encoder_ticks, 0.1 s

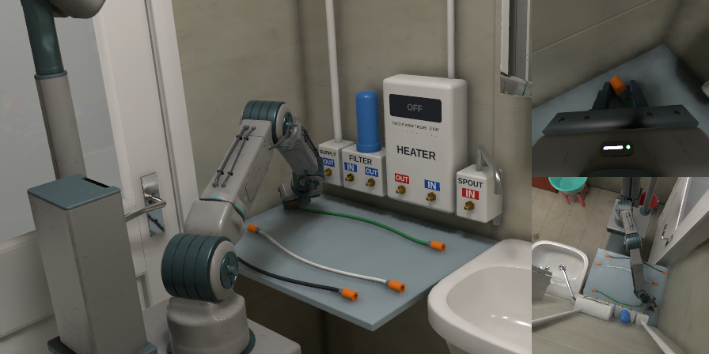R joints -24 58 4 73 73 27 78, 694 431 837, 31 68 -66, 91 -41 0, 34. Torso joints 473. Camera -555 -928 1558, 61 72 -33, 74 -67 -10
1773,2712,2089,2883,2883,2359,2934,34,473

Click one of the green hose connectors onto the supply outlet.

1771,2719,2089,2876,2883,2355,2934,34,473
